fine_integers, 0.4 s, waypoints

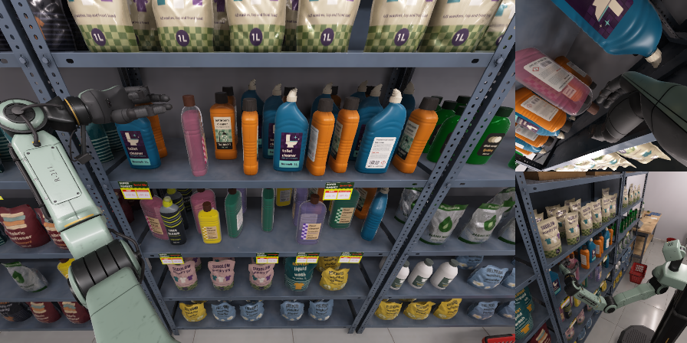R 684 259 1374, 19 -98 4, 98 19 0, 53, tips 20 20 148, 31 92 150, 8 92 150, -13 48 80. Base. Head 0 31. Camera 120 0 1512, 85 0 -52, 0 -100 0
68391,25898,137430,10424,12574,-10877,5297,1974,2036,14840,3097,9250,14980,796,9237,14975,-1327,4828,7968,0,0,0,-3,5495

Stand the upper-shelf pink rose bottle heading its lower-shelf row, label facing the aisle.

67719,24229,137487,7127,14070,-7463,5325,1981,2033,14842,3087,9247,14932,798,9307,14978,-1329,4828,7979,-2,0,0,-5,5496
